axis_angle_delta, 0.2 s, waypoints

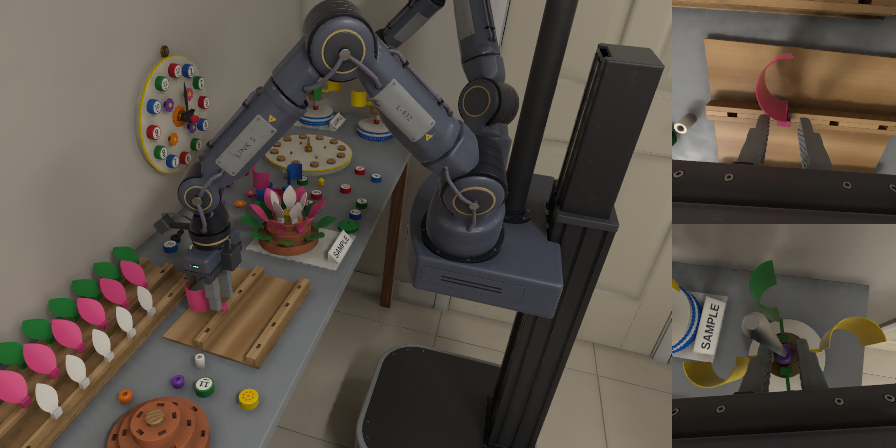R 406 -575 135, 12 -53 -84, -97 -23 0, 25. L 453 403 51, -6 0 -100, -3 -100 0, 29. Base. Camera 52 1056 680, 24 -81 -53, -95 -31 4

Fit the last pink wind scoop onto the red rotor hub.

right position: 0.0 0.0 0.0; rotation: 0.43 0.23 0.88 0.3
left position: -0.2 -0.1 -1.6; rotation: 0.31 0.53 -0.79 0.7
base: 0.1 0.0 0.0
